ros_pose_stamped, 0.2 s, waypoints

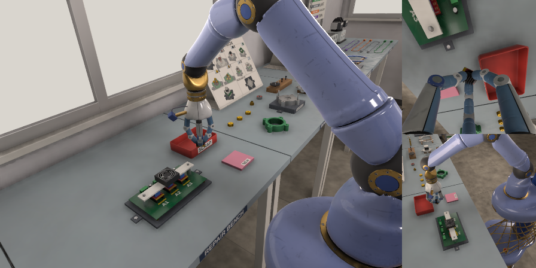R 565 -90 80, 0 0 -100, 70 -72 0, 13, tips 0 -13 145, 14 7 145, -14 8 145. Base. Camera 52 446 515, 60 -64 -49, -75 -66 -7
pose: {position: {x: 0.5647, y: -0.0904, z: 0.0798}, orientation: {x: -0.926, y: -0.377, z: -0.001, w: 0.002}}
gripper: {position: 0.0134}
thumb: {thumb_x: 0.0000, thumb_y: -0.0126, thumb_z: 0.1451}
index: {index_x: 0.0136, index_y: 0.0071, index_z: 0.1452}
middle: {middle_x: -0.0140, middle_y: 0.0078, middle_z: 0.1453}
base: {forward: 0.0000, left: 0.0000, turn_left: 0.000}

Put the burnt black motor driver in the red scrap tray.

pose: {position: {x: 0.6117, y: -0.1138, z: 0.0785}, orientation: {x: -0.926, y: -0.377, z: -0.001, w: 0.002}}
gripper: {position: 0.0120}
thumb: {thumb_x: 0.0000, thumb_y: 0.0092, thumb_z: 0.1315}
index: {index_x: -0.0143, index_y: -0.0077, index_z: 0.1243}
middle: {middle_x: 0.0149, middle_y: -0.0081, middle_z: 0.1244}
